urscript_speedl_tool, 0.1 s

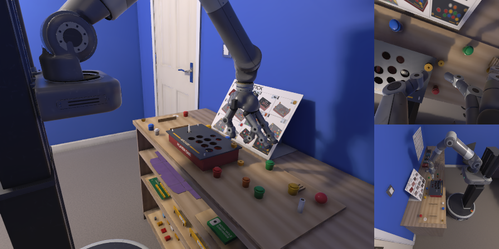R 204 347 777, 0 100 -1, 70 0 -72, 37, tips 0 -31 176, 30 122 159, 0 29 178, -30 124 157. Base. Camera 477, 0 36 93, 100 -1 0

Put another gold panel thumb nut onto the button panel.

speedl(in_tool([-0.008, 0.022, 0.000, 0.06, -0.01, -1.63]), a=5)
rq_move(193)
set_thumb([0.000, 0.000, 0.000])
set_index([0.000, 0.000, 0.000])
set_middle([0.000, 0.000, 0.000])
set_ring([0.000, 0.000, 0.000])
set_base([0.000, 0.000, 0.00])
